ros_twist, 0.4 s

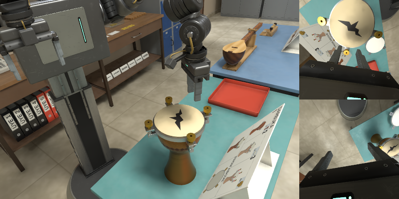R 359 -144 545, 0 0 -100, 0 100 0, 110. L 587 235 386, 0 0 -100, -91 40 0, 44. Base. Camera 989 -206 780, -69 45 -57, 60 79 -10

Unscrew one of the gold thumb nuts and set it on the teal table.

right_twist: {linear: {x: 0.000, y: 0.001, z: 0.000}, angular: {x: 0.00, y: 0.00, z: 0.00}}
right_gripper: {position: 0.110}
left_twist: {linear: {x: 0.043, y: 0.096, z: -0.104}, angular: {x: 0.00, y: 0.00, z: -0.01}}
left_gripper: {position: 0.044}
cmd_vel: {linear: {x: 0.000, y: 0.000}, angular: {z: 0.000}}
